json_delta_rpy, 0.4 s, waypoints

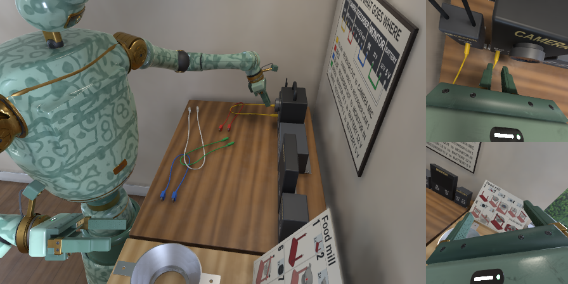R 418 -272 1167, 87 49 -9, 44 -65 62, 110. L 418 644 951, 42 13 -90, 31 -95 1, 20. Base. Camera 744 -469 1632, -38 69 -62, 89 46 -3

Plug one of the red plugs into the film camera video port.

{"right": {"position": {"x": -0.2, "y": 0.0, "z": 0.0}}, "left": {"position": {"x": -40.0, "y": -20.3, "z": 11.0}, "rotation": {"roll": 4.6, "pitch": 0.2, "yaw": -13.2}}}
